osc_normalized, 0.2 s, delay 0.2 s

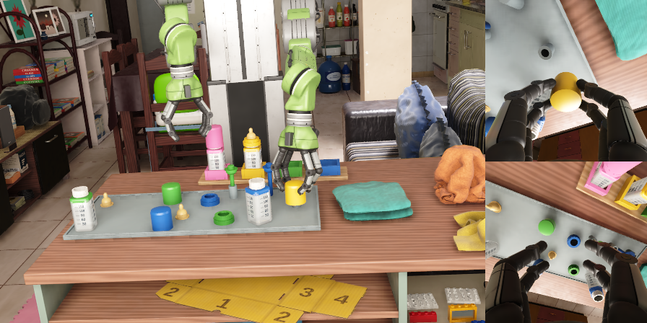R 556 -133 198, 0 0 -100, -32 95 0, 58, tips 18 -37 147, 18 37 147, -18 36 146, -18 -37 146. L 716 134 86, 16 -11 -98, 58 82 0, 30, tips 19 23 146, 18 -23 146, -18 -26 147, -18 25 147. Base. Camera 2099 88 594, -95 -5 -30, -3 100 -8

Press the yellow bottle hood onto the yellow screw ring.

[0.000, 0.000, 0.000, 0.000, 0.000, 0.000, 0.09, 0.000, 0.000, 0.000, 0.000, 0.000, 0.000, 0.000, 0.000, 0.000, 0.000, 0.000, 0.000, -0.156, -0.047, 0.260, 0.000, -0.005, 0.015, 0.78, 0.001, -0.021, -0.006, 0.000, 0.025, -0.013, 0.000, 0.025, -0.006, 0.000, -0.030, -0.010, 0.000, 0.000, 0.000]
